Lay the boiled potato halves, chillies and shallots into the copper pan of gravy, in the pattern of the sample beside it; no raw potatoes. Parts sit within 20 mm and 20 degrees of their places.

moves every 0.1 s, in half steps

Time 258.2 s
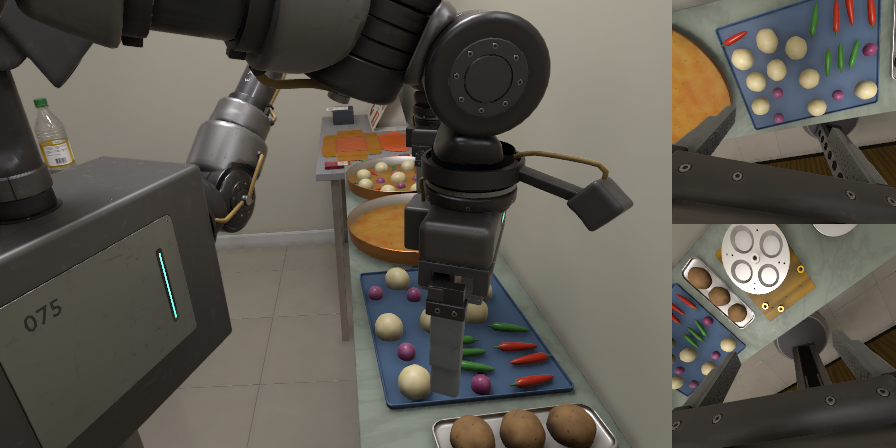C525 R522564329500600500459500409110e454487304 L539579450500600500459500409110e482496475

hold
R500496500 L500496500
R500486500e500488500 L500486500e500488500
R500472500e500472500 L500472500e500472500
R498458498e500456498 L500458500e500458500
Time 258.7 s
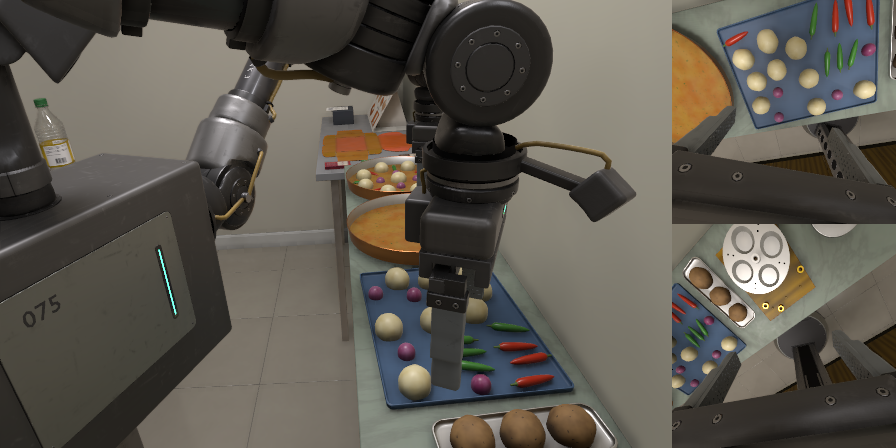C525 R522561330500600500459500409110e454485304 L539577450500600500459500409110e482493475

R498448498e498452500 L498448498e498450498
R498442498e496450502 L498440498e496448496
R500444500e498452504 L498444498e496450498
R500452500e500454502 L500452500e500452500
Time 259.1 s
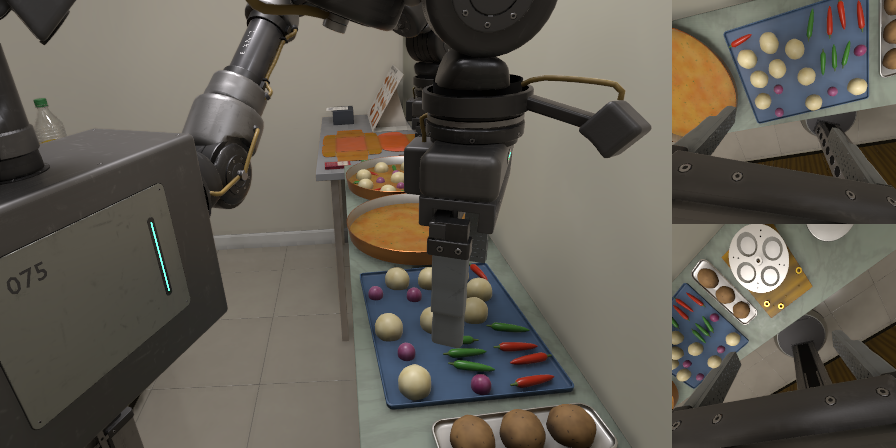C525 R522551329500600500459500409110e453476305 L539566450500600500459500409110e481484475

R500454500e500454500 L500454500e500454500
R500456500e500454498 L500456500e502454500
R500456500e500454498 L500456500e500454502
R498452500e500452500 L498452500e500452500
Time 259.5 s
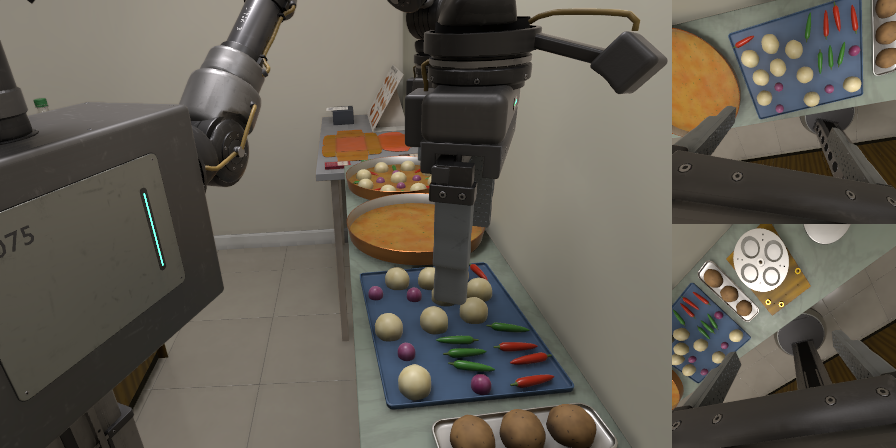C525 R522542329500600500459500409110e454467305 L539558450500600500459500409110e481475475

R498452500e500452500 L498450500e500452500
R500452500e500452500 L498452500e500452500
R500452500e500452500 L500452500e500452500
R500452498e500452500 L500452500e500452500
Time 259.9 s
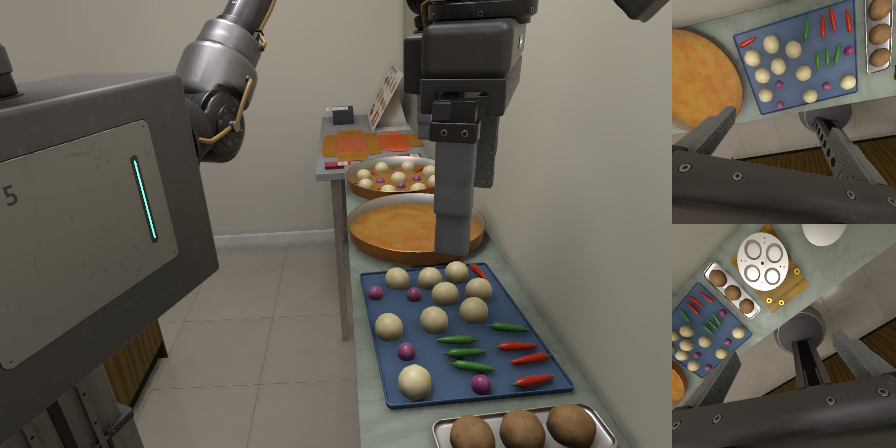C525 R522534329500600500459500409110e454458305 L539549450500600500459500409110e481466475

R500454498e500452500 L500452498e502454500
R500458498e502454498 L500458498e502456502
R500466500e504456496 L500466498e506460504
R498480500e504472496 L500480500e504474504
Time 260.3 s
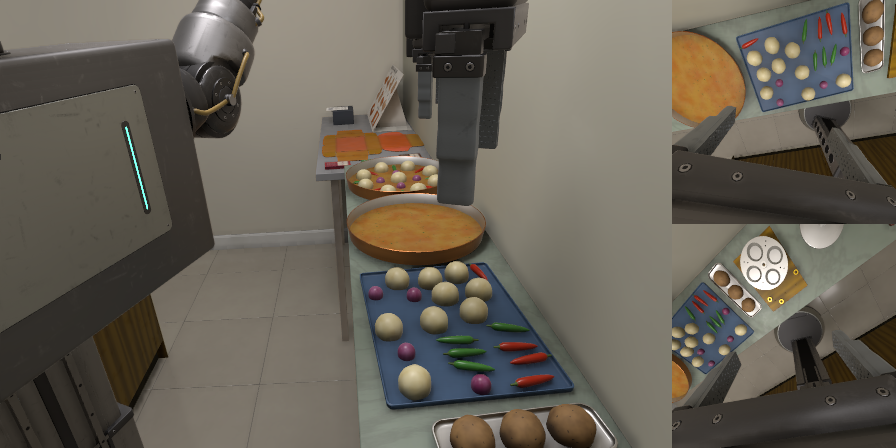C525 R522526329500600500459500409110e454449305 L539541450500600500459500409110e482457475

R500492500
hold
hold
hold
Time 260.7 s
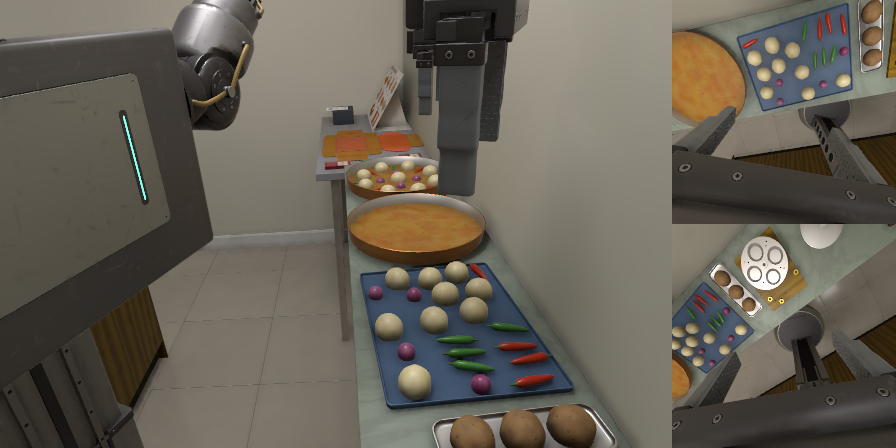C525 R522524329500600500459500409110e454448304 L539539450500600500459500409110e482456475

hold
hold
B500500496
B500500489
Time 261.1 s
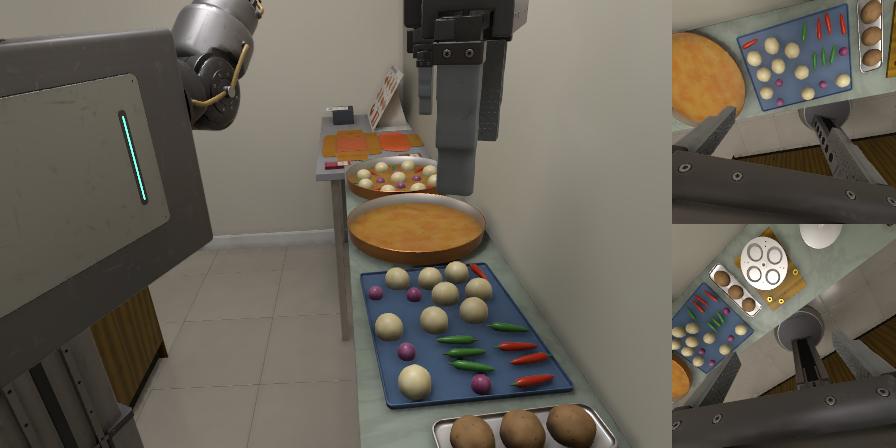C525 R521524329500600500459500409110e454448304 L539539449500600500459500409110e482456475

B500500479
B500500471
R498500494 L500498494 B500500463
B500500456
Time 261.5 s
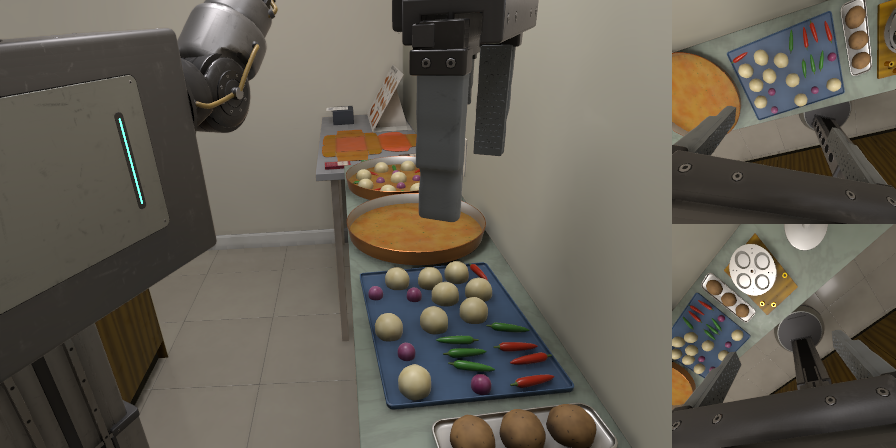C525 R518524319500600500451500413110e449448301 L547539437500600500451500413110e490456469

B500500448
B500500441
L500500498 B500500436
B500500431
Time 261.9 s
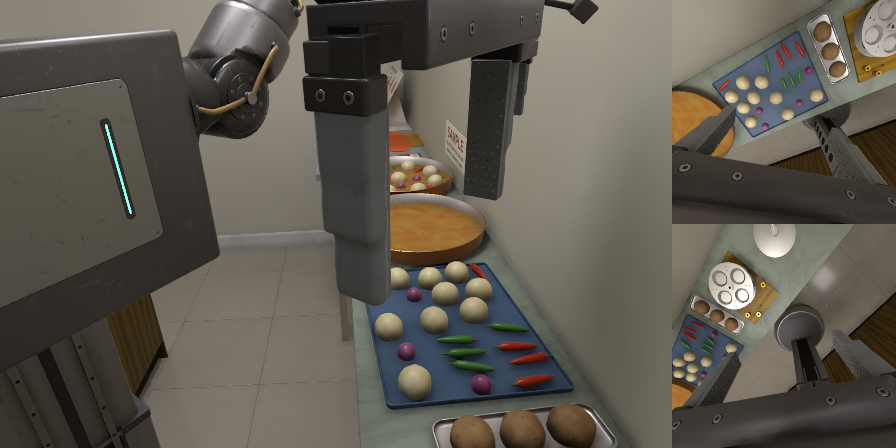C525 R508524300500600500437500423110e438448294 L557539411500600500436500423110e507456453

R498500498 B500500425
L498498496 B500500421
R496498496 B500500418
B500500417
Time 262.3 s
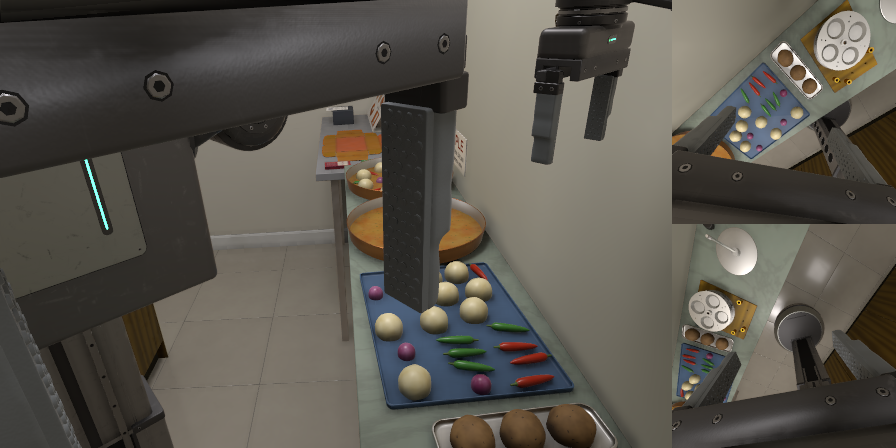C525 R493524280500600500422500437110e422448288 L564539379500600500422500437110e525456428

B500500415
B500500413
B500500413
B500500415
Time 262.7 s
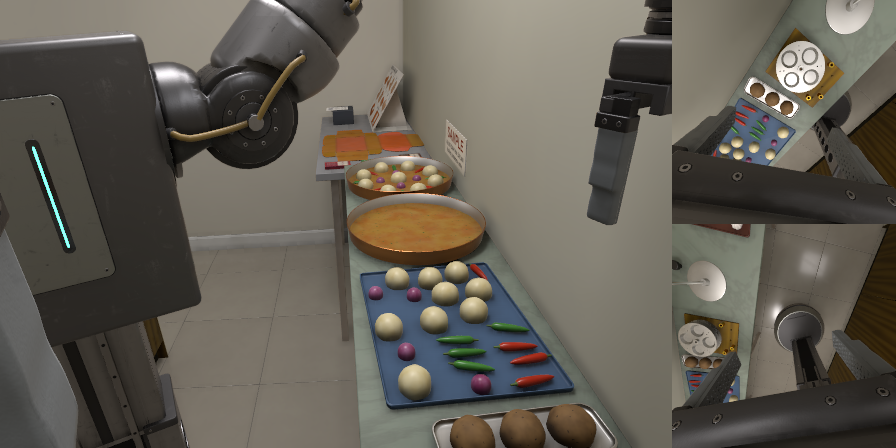C525 R466524259500600500408500461110e402448287 L562539335500600500408500461110e537456396

B500500416
B500500420
B500500424
B500500427
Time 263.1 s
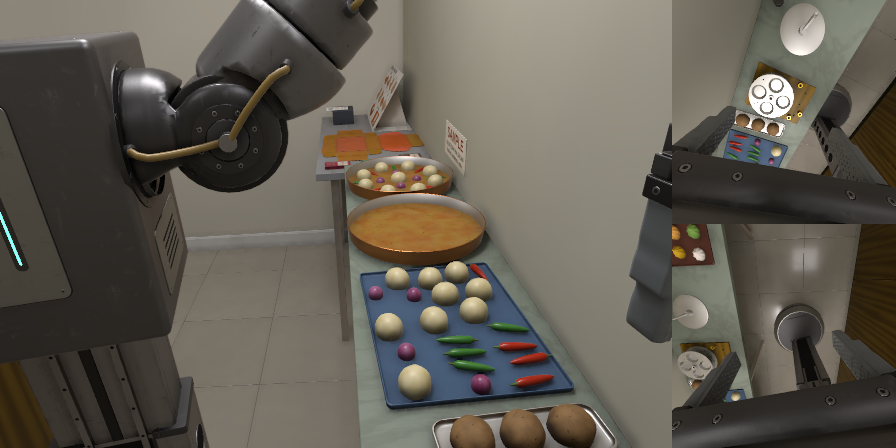C525 R441524248500600500401500483110e385448290 L551539299500600500401500483110e541456365

B500500432
R500500502 B500500438
L500500502 B500500444
R502500502 B500500451
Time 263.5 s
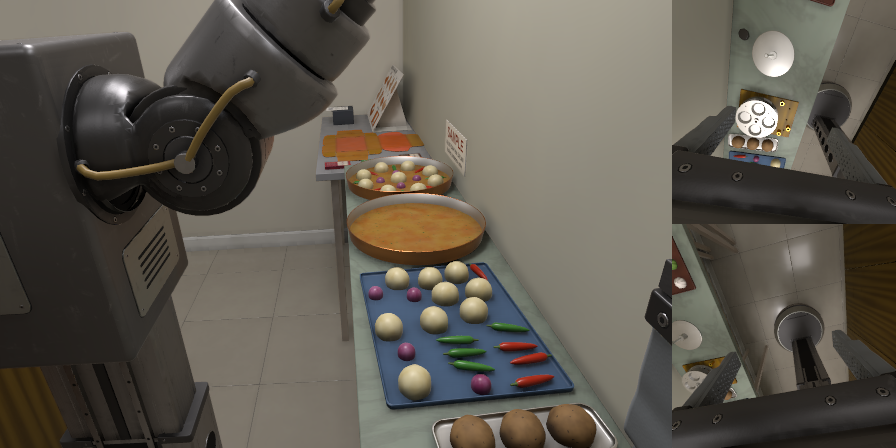C525 R420524243500600500400500501110e371448295 L537539275500600500400500501110e539456340

B500500459
L502498504 B500500467
B500500475
B500500484
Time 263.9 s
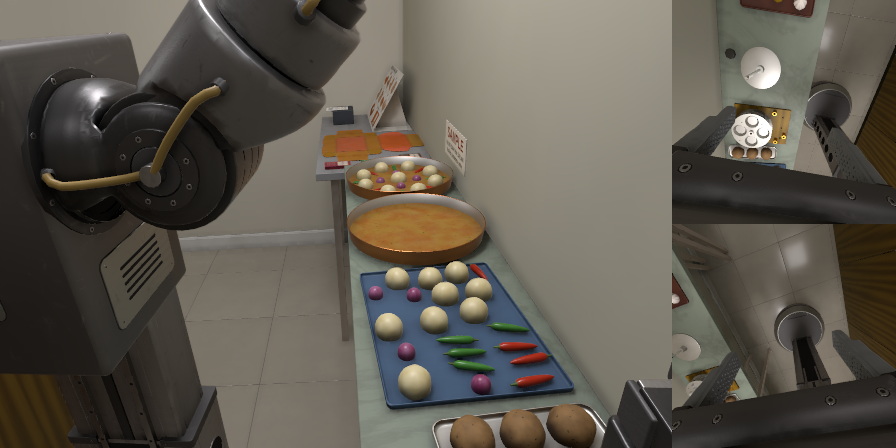C525 R410524243500600500400500509110e365448299 L530539264500600500400500509110e536456327

R504500500 L504500502 B500500492
B497500502
L502500502 B489500513
R502498504 B478499526
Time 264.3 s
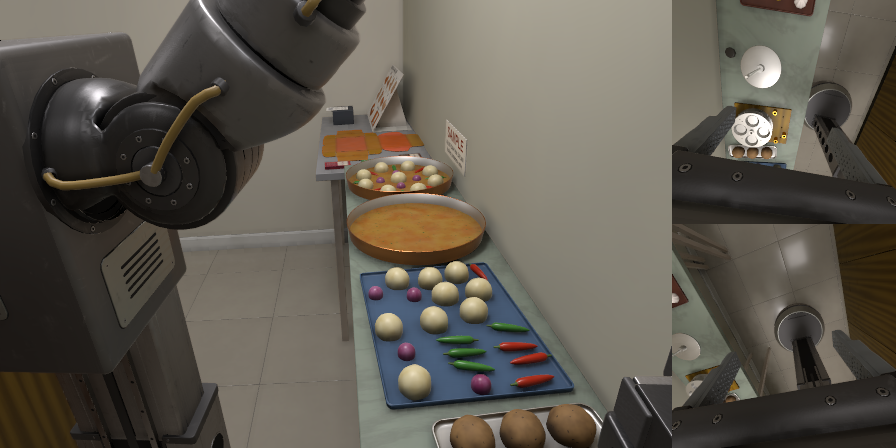C525 R411525244500600501400500509110e365448300 L531540267500600501400500509110e536456328

L503498512 B468499539
R505492518 B459498549
B451497557
R501496510 B443497566
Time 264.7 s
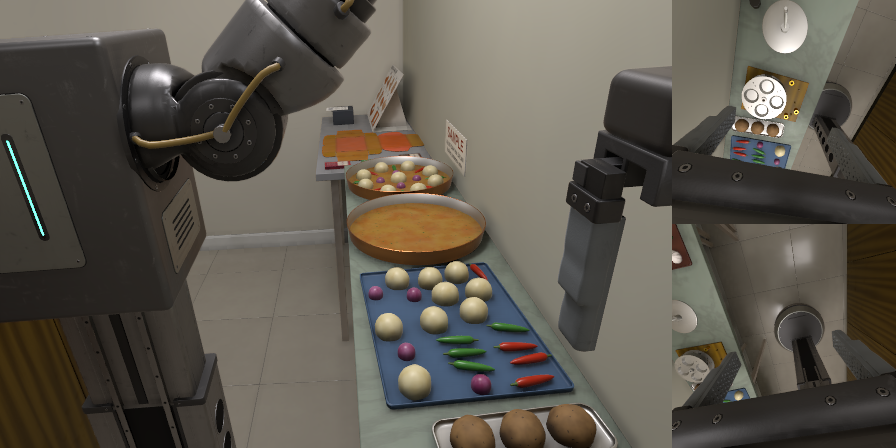C525 R428524262500600500400500496110e375448312 L543539300500600500400500496110e540456363

L500498506 B439496571
L496498504 B435495576
R496498502 L496496504 B433495579
B431495579
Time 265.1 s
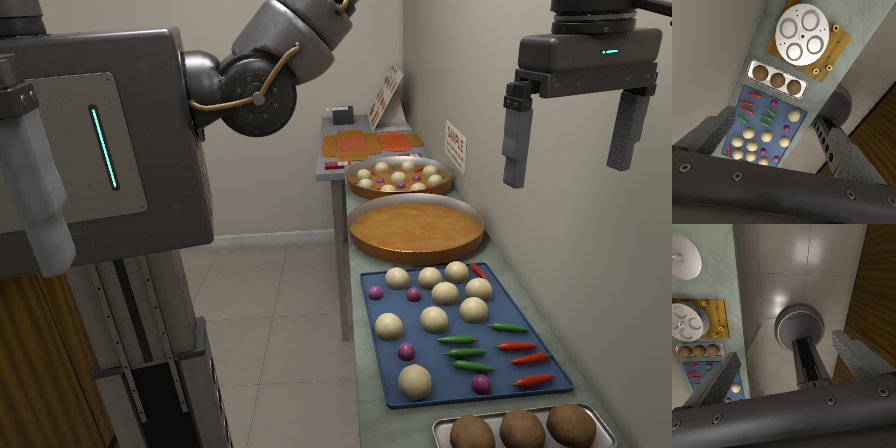C525 R452524301500600500404500471110e387448333 L555540367500600500404500471110e537456420

L496496506 B433495578
B436495575
B441496568
B446497561
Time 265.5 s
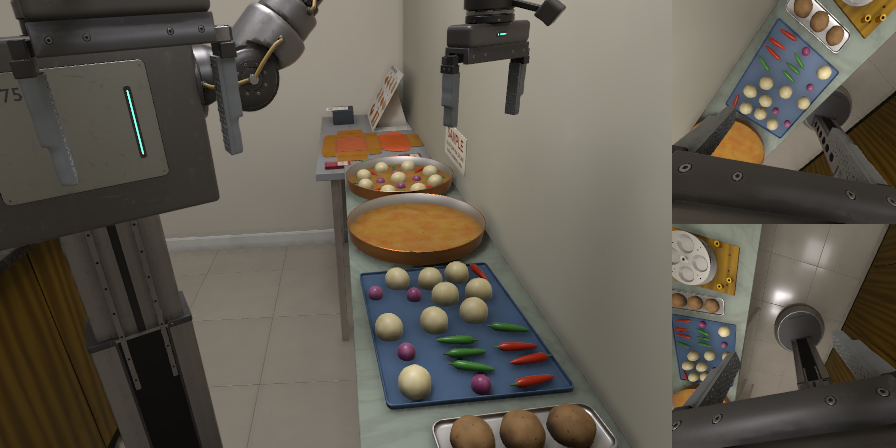C525 R464524341500600499413499451110e394448357 L550539427500600499413499451110e521456475

L497500488 B454497552
L499500488 B462498545
R498502494 L501500492 B473498532
B483499519
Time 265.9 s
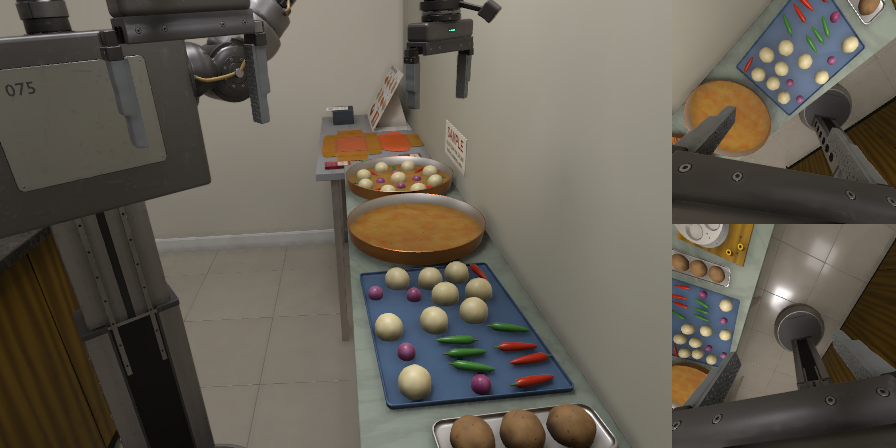C525 R466523362500600499419500441110e396448372 L541539458500600499419500441110e506456506

R503504488
R503504484 L503500484
hold
hold
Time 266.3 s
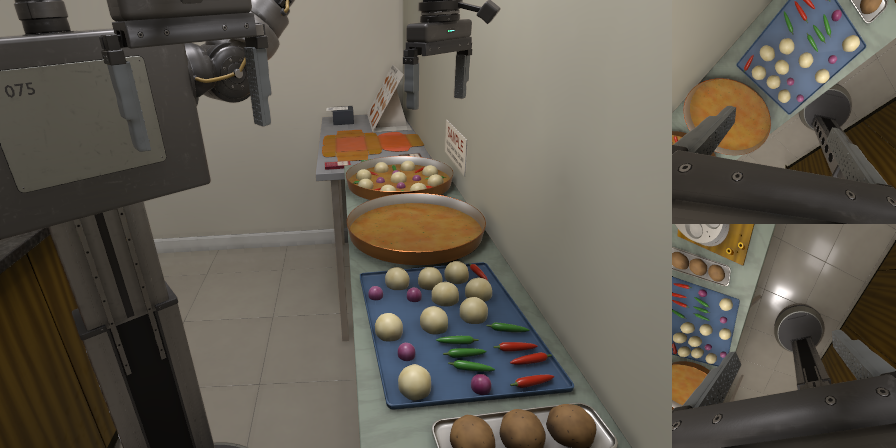C525 R467524361500600500419500441110e395448373 L542539457500600500419500441110e505456508

hold
hold
hold
L500500500
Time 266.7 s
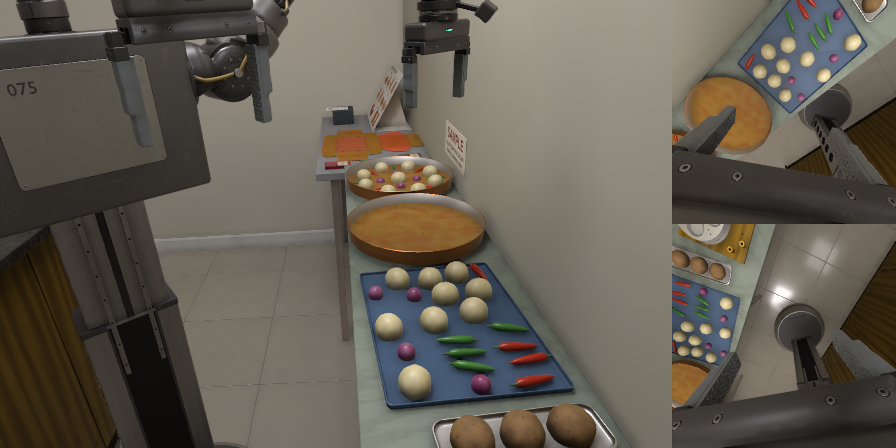C525 R467524363500600500419500441110e396448373 L541539459500600500419500441110e504456508

hold
hold
hold
hold
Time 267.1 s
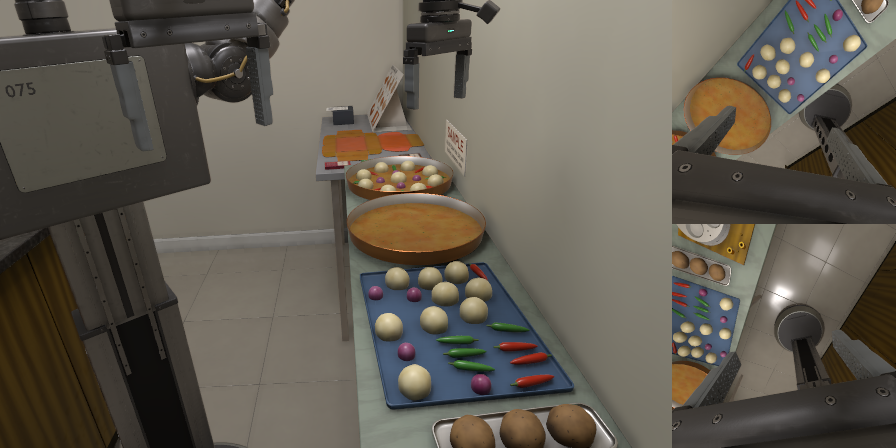C525 R467524361500600500419500441110e396448373 L542539457500600500419500441110e505456508

hold
L502502506498500500500
L505506510496502500500
L511514519494504502500
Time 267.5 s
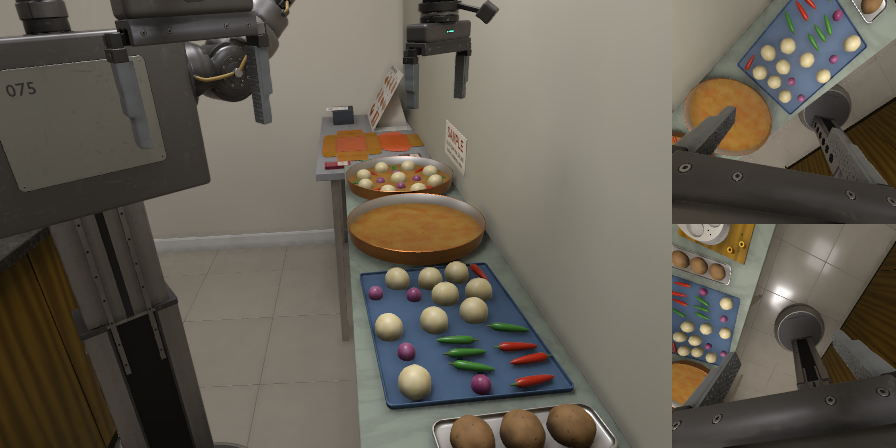C525 R467524362500600500419500441110e396448373 L542540459500600498419499441110e505457510

L514520529492504501500
L518530539490506501500
L519538545488510503500
L519550547486512503500
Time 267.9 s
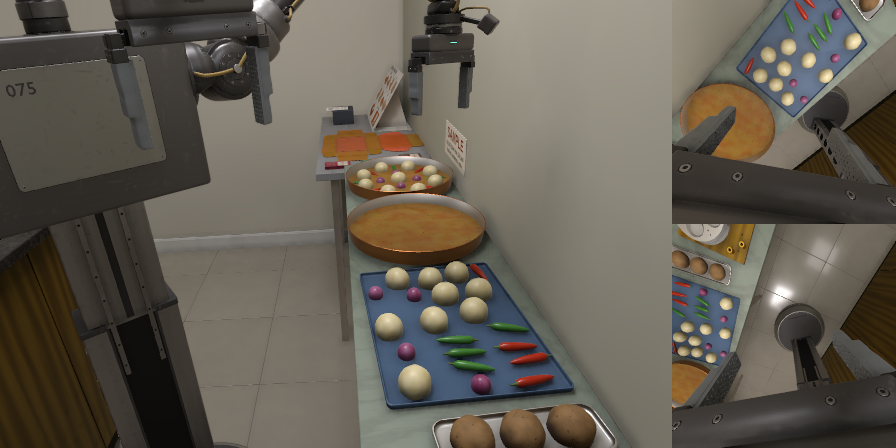C525 R467524362500600500419500441110e396448373 L546546467498600491416493446110e506463518

L517564543484516503500e514572563
L514578537482520503500e518586563
L510590529482524505500e523596556
L505602520482530505500e525606548
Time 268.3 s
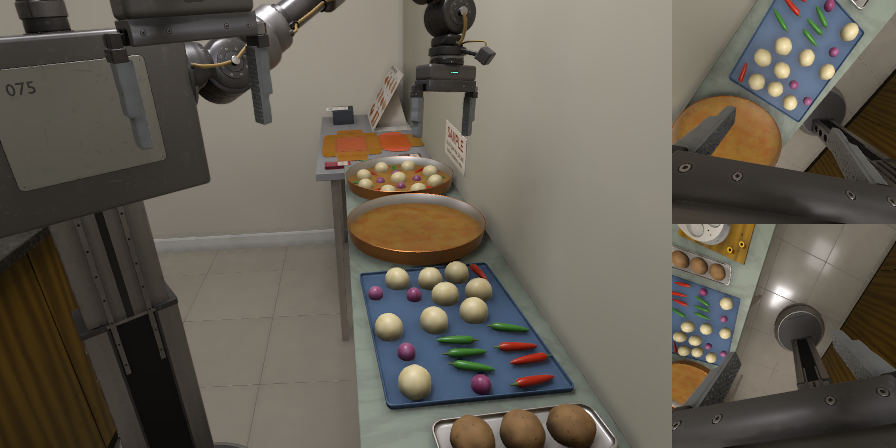C525 R467524362500600500419500441110e396448373 L548561473493598480410485459110e509479530

L500612504482534505500e530612534
L491620485482542503500e535618520
L484622467482548501500e540620505
L479620449482554499500e543618489
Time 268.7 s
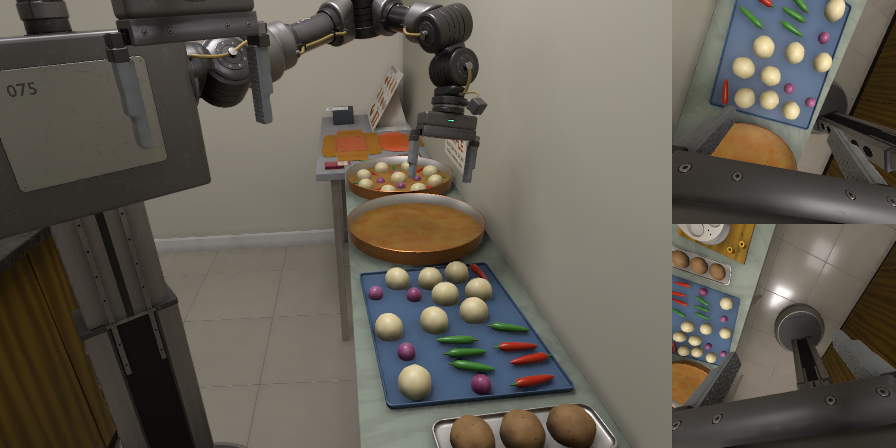C525 R467524362500600500419500441110e396448373 L547584470484594471403480489110e515501535

L474616430484558497500e550614467
L471608418486564495500e554602445
L470596408487568491500
L470586404489572487500e553576421
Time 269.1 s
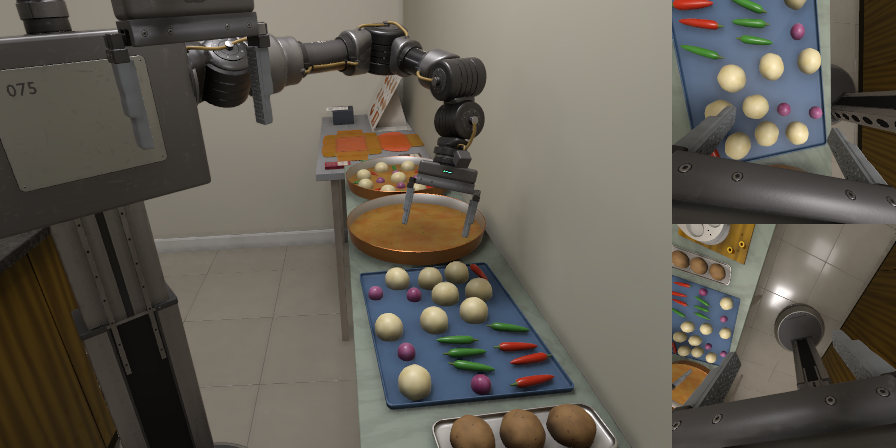C525 R467524362500600500419500441110e396448373 L541604455474592471407484532110e525521526

L472570402489576483500e550560411
L480554405491576481500e548536401
L486542413495576478500e543518398
L495528420498574476500e537504398
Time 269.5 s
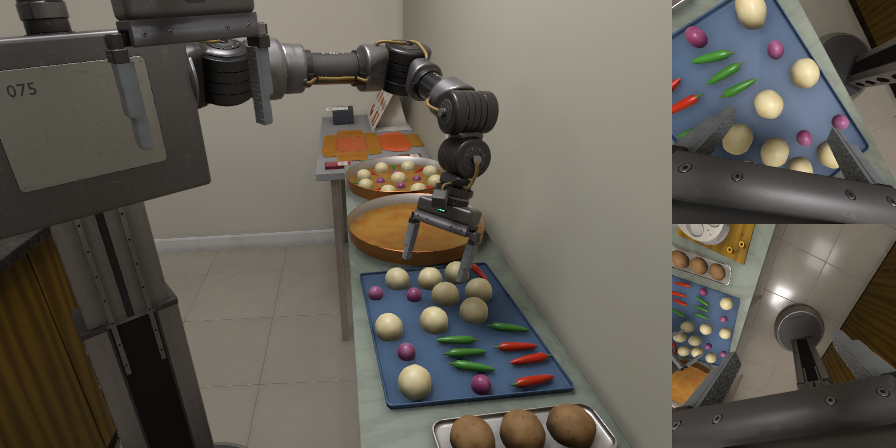C525 R467524362500600500419500441110e396448374 L538615437473594480433497574110e534529507

L503518428500572474500e533492398
L512508437502568474500e524480405
L519500447504562472500e520472413
L525492455506556474500e515466419
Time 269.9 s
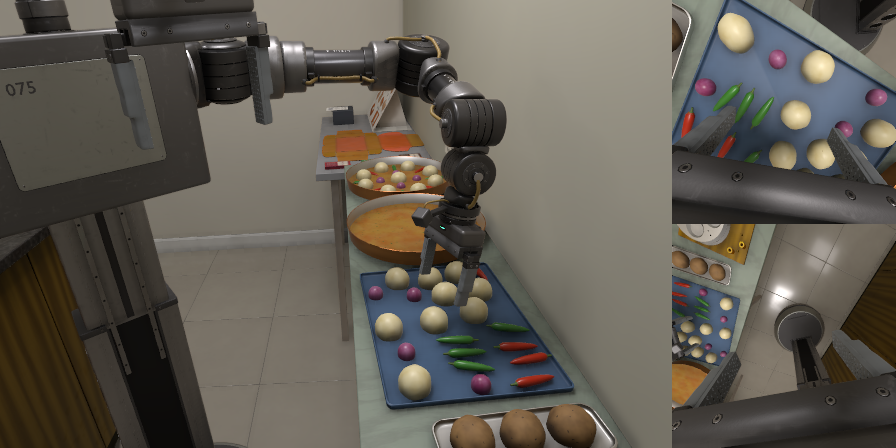C525 R467524362500600500419500441110e396448373 L540616425483598491471504596110e539527489

L528486464508550474500e511466429
L530482470508544476500e506464438
L525482478507536480500e505466454
L523484483505526484500e500472464
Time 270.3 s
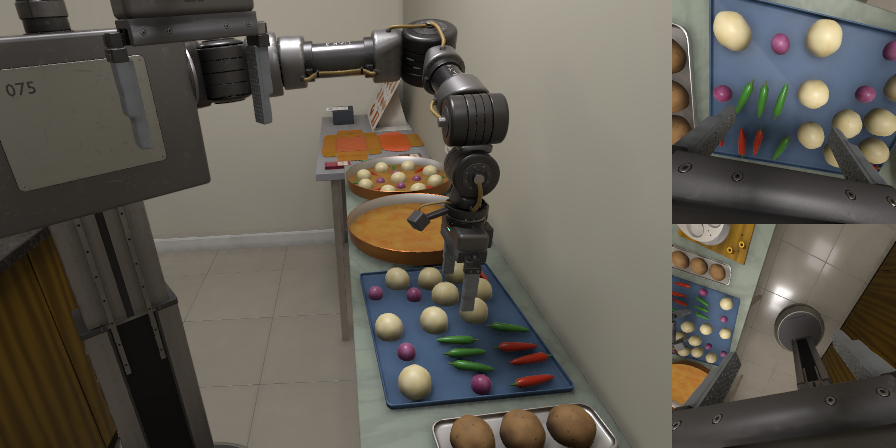C525 R467524362500600500419500441110e396448373 L545613420494600498497502600110e541520477

L519486489505520488500e500480474
L512490493503512492500e499484482
Le500490494
hold
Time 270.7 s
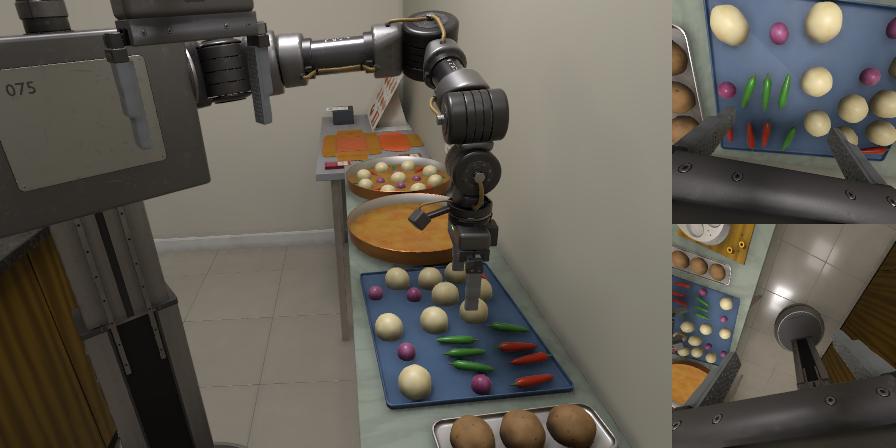C525 R467524362500600500419500441110e396448373 L548612419500600500506500600110e540517473

L498500500500500500500
hold
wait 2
L500512500500500500460
L498530500500500500460
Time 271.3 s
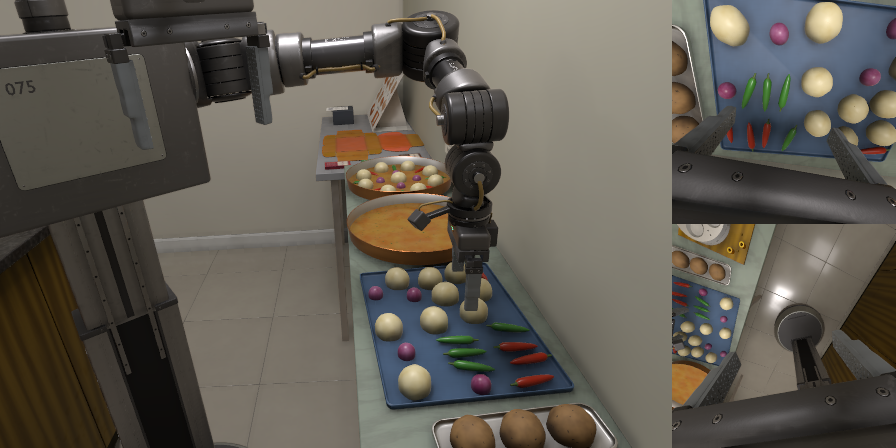C525 R467524362500600500419500441110e396447373 L548612418500600500506500600110e541517473

L498556500500502500460
L496574500500502500460
L498570500500502500460
L498550500500500500460
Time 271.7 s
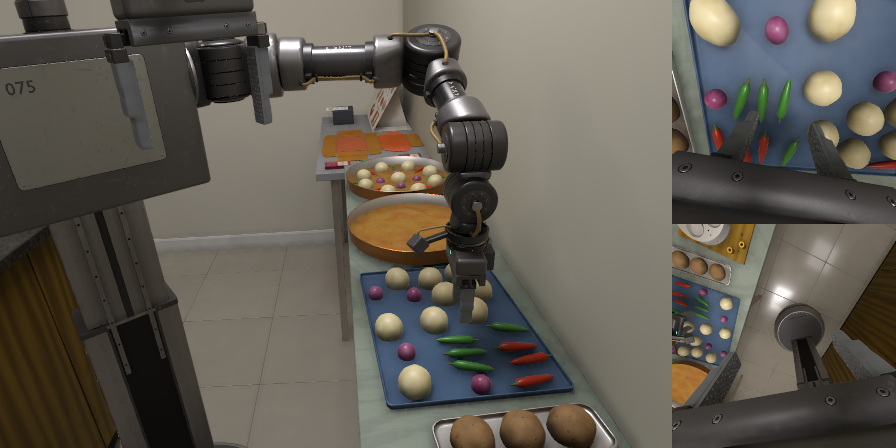C525 R467524362500600500419500441110e396447373 L547623419500600500507500600060e541523470

L500524500
L498508500
hold
hold
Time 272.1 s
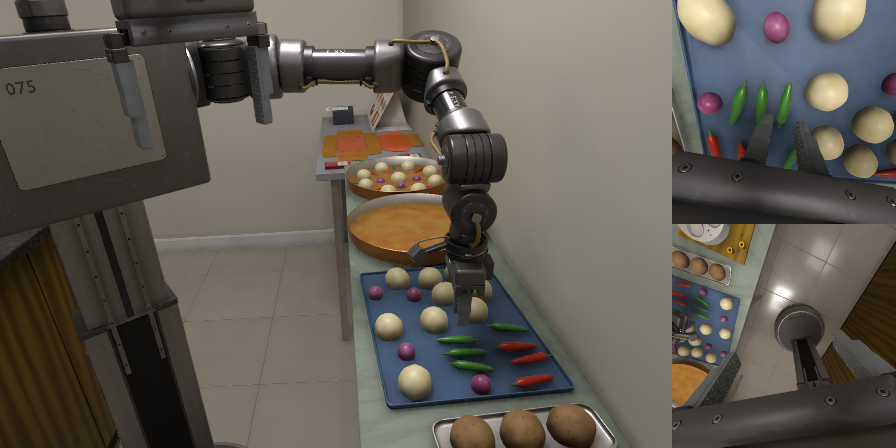C525 R467524362500600500419500441110e396447373 L547627418500600500507500600027e540525469

hold
L500510500
L498524500
L498542500
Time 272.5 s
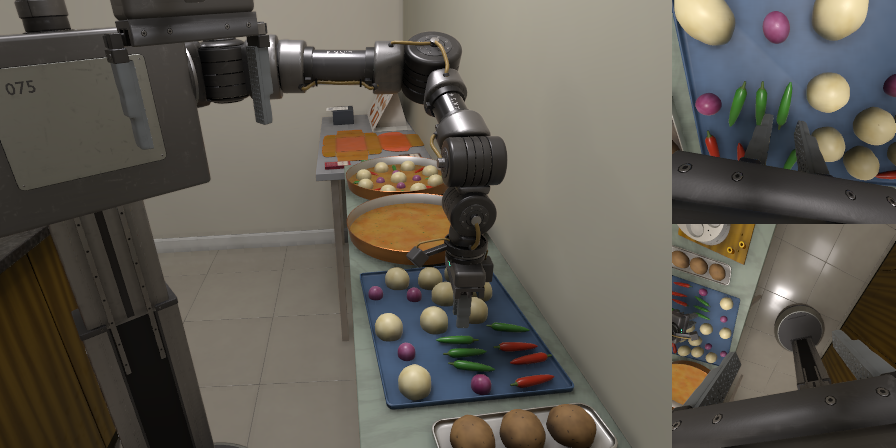C525 R467524362500600500419500441110e396447373 L547629418500600500507500600027e540526469

L498552500
L498550500
L500540500498500500497
L500526500
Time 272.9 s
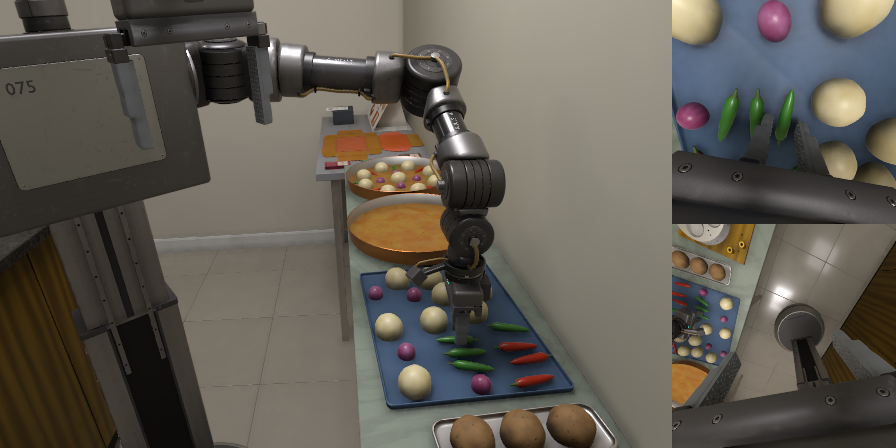C525 R467524362500600500419500441110e396447373 L547638418500600500507500600027e540532466

L500516502500500500500
L498508500500500500497
hold
L500500500500500500497
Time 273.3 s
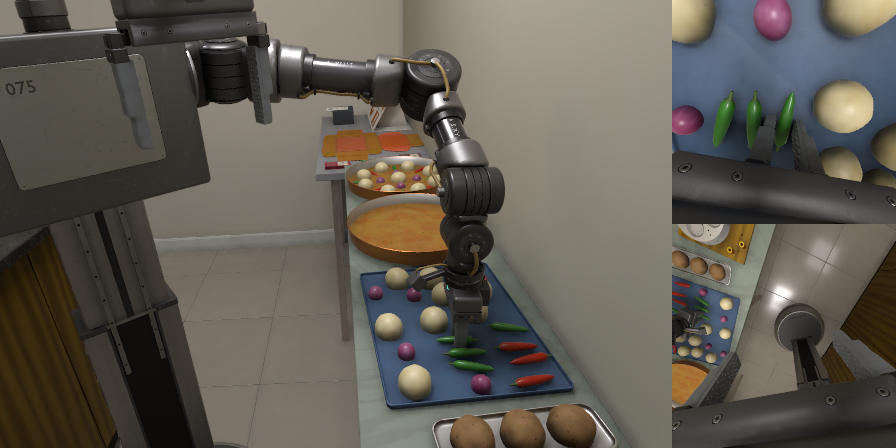C525 R467524362500600500419500441110e396447373 L547641418500600500507500600021e540533466

L500498500
L500498500500500500497
hold
L500500500500500500497
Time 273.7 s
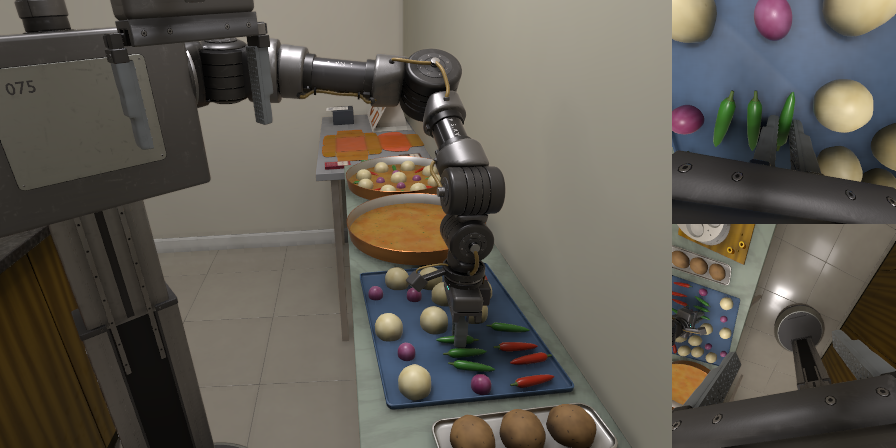C525 R467524362500600500419500441110e396447373 L547641418500600500507500600014e540533466

hold
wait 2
L498484500
L498468504
L498442524
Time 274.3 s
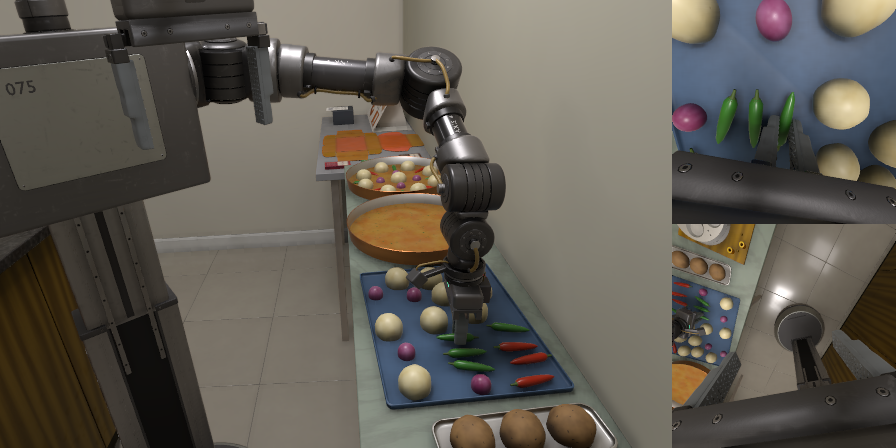C525 R467524362500600500419500441110e396447373 L547639418500600500507500600013e540532467

L495426554500494500500e506450568
L492426592500482500500
L488442621500470500500
L487464641500458500500
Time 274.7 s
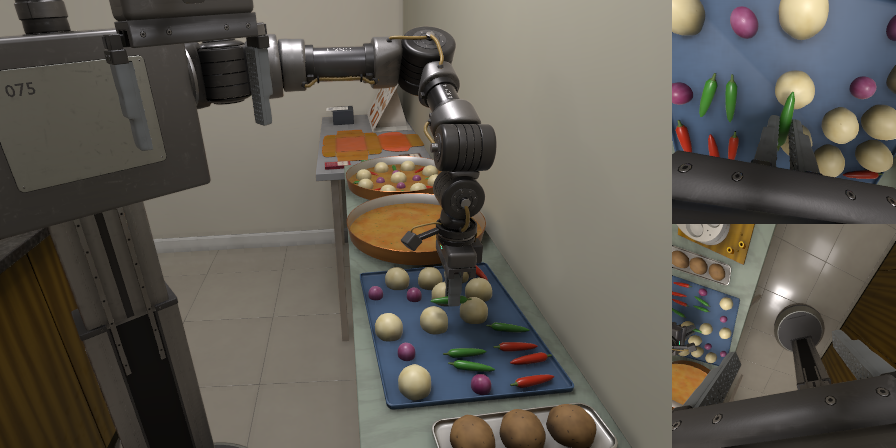C525 R467524361500600500419500441110e396448373 L546626430500600500500500600013e540524485

L487482645500450500500
L487496647502444502500
L489500644502440502500
L487500643500436500500
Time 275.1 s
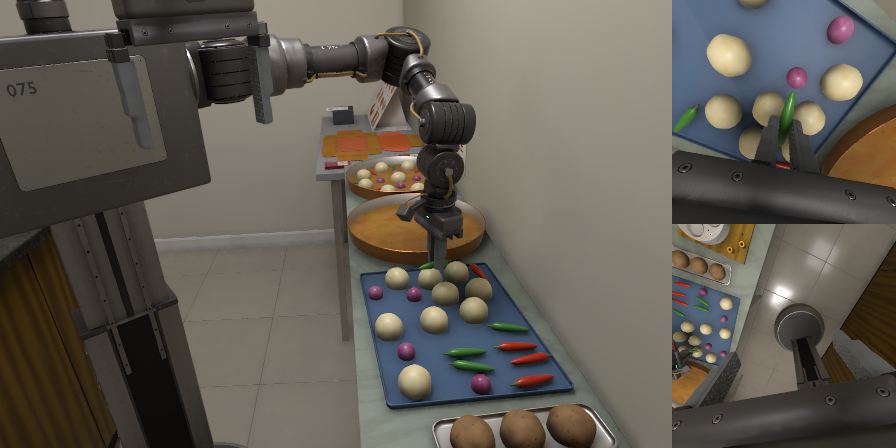C525 R467524362500600500419500441110e396448373 L544623461500600500463500593013e532524513

L487498645500432500500
L487500647500428500500e414512621
L486500649502428500500e409512612
L487502647502428500500e403516602
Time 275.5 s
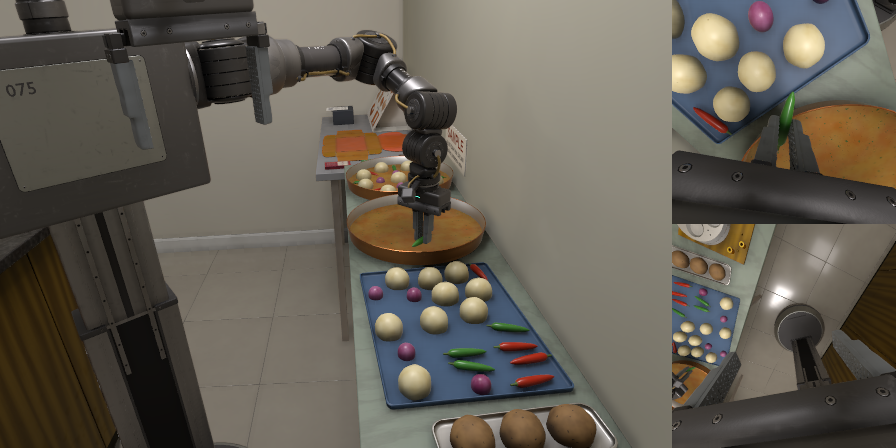C525 R467524362500600500419500441110e396448373 L541623489500600500425500566013e516526537

L487500645500428500500
L487500643500430500500
L487500645502432500500
L489498646502434500500e416504553
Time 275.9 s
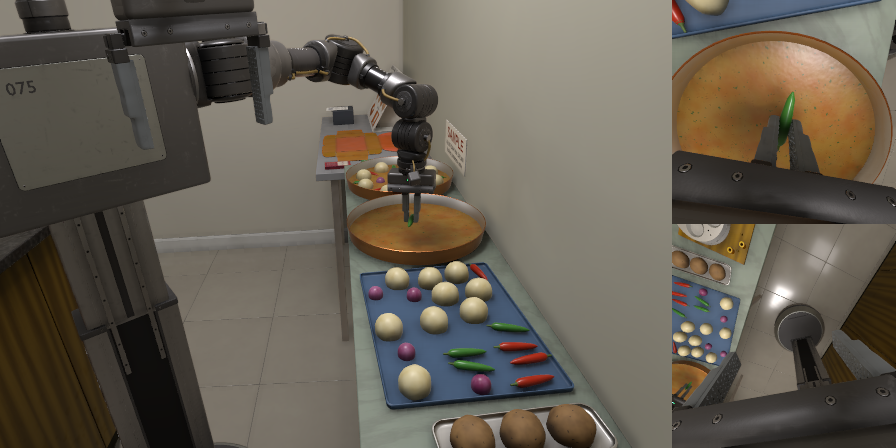C525 R467524362500600500419500441110e396447373 L539623517500600500403500526013e498527552

L489500646500438500500e421508545
L487504647500442500500
L489510646502448500500
L489526642502456500500
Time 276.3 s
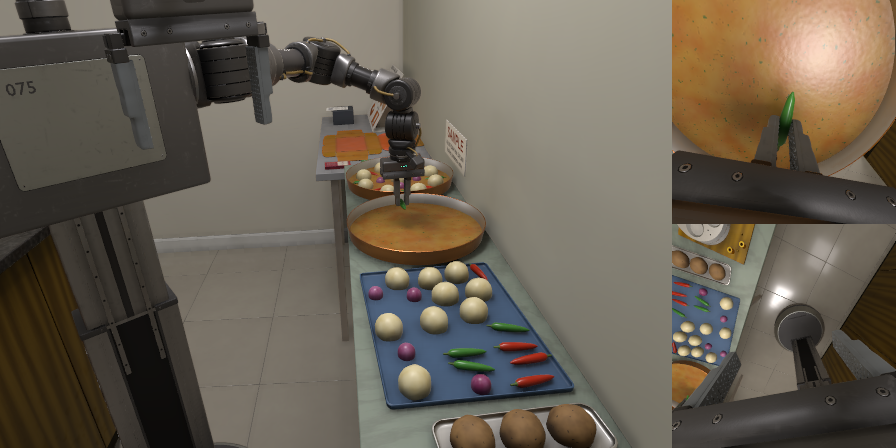C525 R467524362500600500419500441110e396448373 L537624545500600499401500486013e485528560

L490542628502466500500e478524507
L492558600502480498500e496532500
L496562566e504536494
L498554534
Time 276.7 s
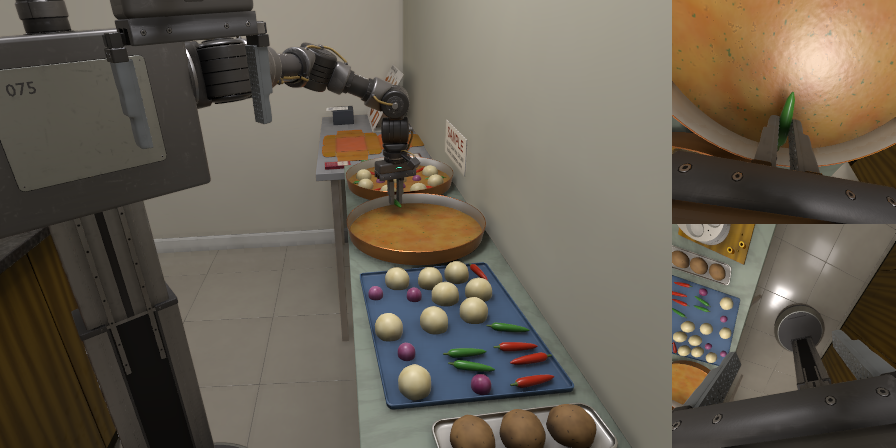C525 R467524362500600500419500441110e396448373 L535632564500600500404500471013e483533560

L499542512
L500526500500500500500
L500516498500500500512
L500508498
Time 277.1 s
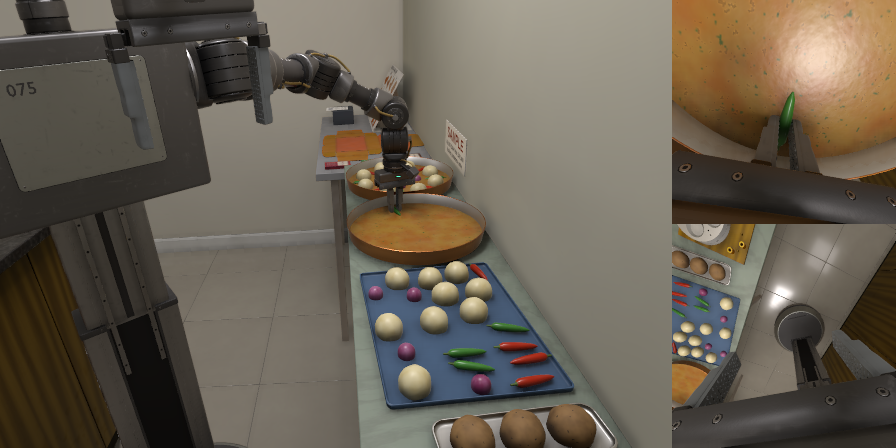C525 R467524362500600500419500441110e396448373 L535640567500600500404500471013e484537559

hold
hold
hold
hold
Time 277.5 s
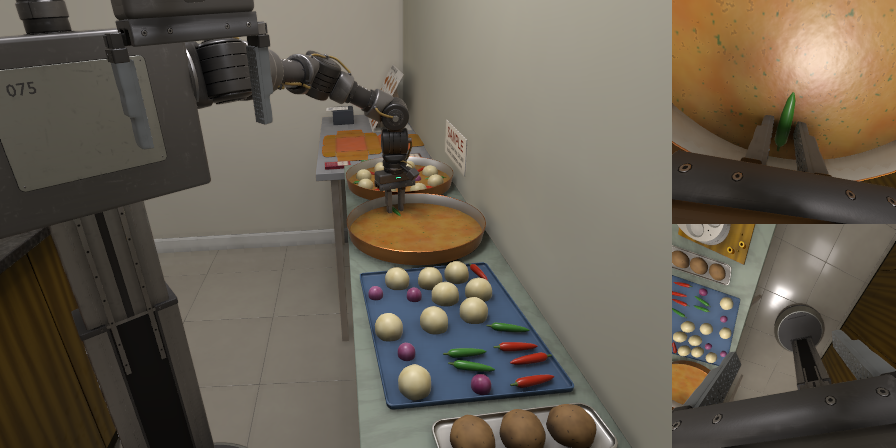C525 R467524362500600500419500441110e396448373 L535641566500600500404500471025e485537558

L498484500
L500468498
L503446482
L509432456500498500503
